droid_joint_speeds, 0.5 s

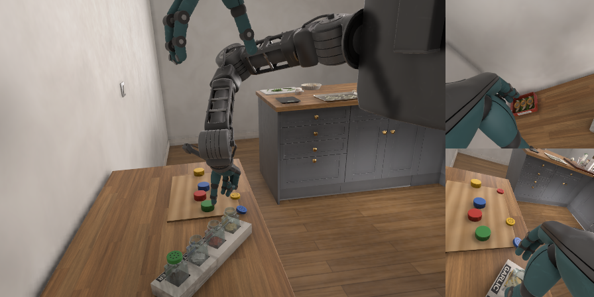R joints 69 69 -105 119 -112 98 25, 324 -385 147, 18 -10 -98, -81 -58 -9, 54, tips 15 12 124, 23 81 126, 7 81 126, -10 40 66. L joints 111 14 -78 102 77 -101 85, 455 -59 573, 0 0 -100, -100 0 0, 96, tips 15 12 123, 21 -106 124, 4 -106 125, -13 -107 122. Torso joints 570. Base. Camera 639 349 591, -39 -85 -35, -90 43 -6

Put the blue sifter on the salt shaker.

[-0.34, 0.44, -0.35, 0.33, -0.99, -0.25, -0.09, 0.43, 0.000, 0.000, 0.000, 0.000, 0.000, 0.000, 0.000, 0.000, 0.000, 0.000, 0.000, 0.000, 0.00, 0.00, 0.00, 0.00, 0.00, 0.00, 0.00, 0.00, 0.000, 0.000, 0.000, 0.000, 0.000, 0.000, 0.000, 0.000, 0.000, 0.000, 0.000, 0.000, 0.000, 0.000, 0.000, 0.000]
